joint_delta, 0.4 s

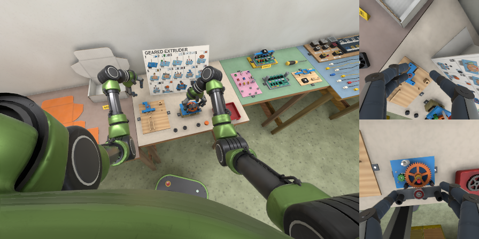R joints -21 28 75 40 -104 94, 567 38 119, 0 -2 -100, 45 -89 2, 82, tips 0 -50 146, 12 49 147, -12 49 147. L joints 28 15 95 40 -79 127, 592 389 133, 15 -8 -99, 87 -46 17, 42, tips 0 30 146, 12 -29 147, -12 -29 147. Torso joints 726. Base. Head 13 63. Camera 96 16 861, 44 10 -89, 22 -98 0

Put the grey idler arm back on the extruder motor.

R500500494499504496485t500510500i500491500m500491500 L500500500500500500499t500500500i500500500m500501499 B500500500
